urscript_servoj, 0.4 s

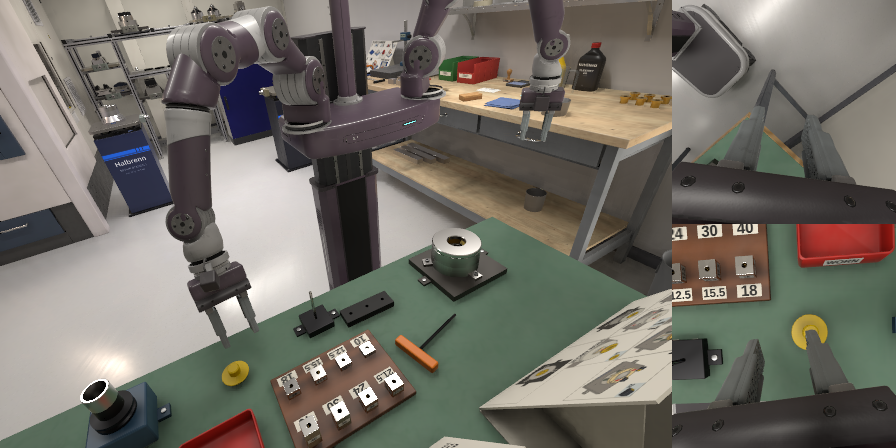R joints 52 47 34 75 64 22 61, 406 -514 941, 40 3 -92, 12 -99 2, 44. L joints 40 18 26 117 0 20 -91, 295 387 1061, -1 0 -100, 78 62 0, 40. Torso joints 862. Base. Camera 874 -486 1420, -78 32 -54, 45 89 -12
servoj([0.9104, 0.8272, 0.5962, 1.3084, 1.1151, 0.3754, 1.0571]) # right
rq_move(135) # right
servoj([0.7008, 0.3108, 0.4482, 2.0344, -0.0087, 0.3527, -1.5889]) # left
rq_move(146) # left
set_torso([0.862])
set_base([0.000, 0.000, 0.0000])

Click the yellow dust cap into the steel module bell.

servoj([0.9673, 0.8445, 0.6117, 1.2712, 1.1782, 0.3800, 1.0552]) # right
servoj([0.6997, 0.3114, 0.4482, 2.0338, -0.0116, 0.3523, -1.5852]) # left
set_base([0.000, 0.000, 0.0004])
